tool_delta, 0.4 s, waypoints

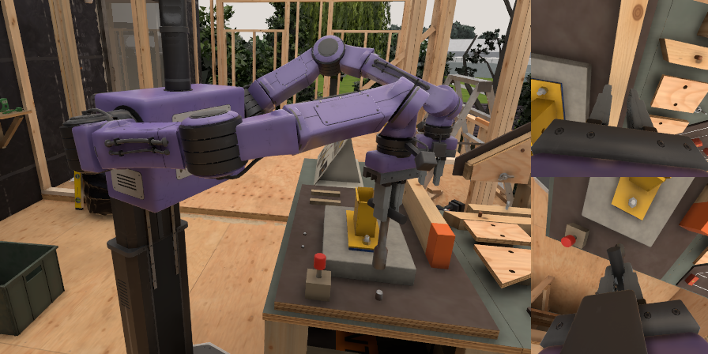R 239 297 632, 0 100 0, 91 0 41, 17. L 457 336 927, 0 100 -1, 98 0 -18, 27. Base. Camera 504, 0 34 94, 100 -1 0

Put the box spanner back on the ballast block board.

R480490520500500410483 L500500500
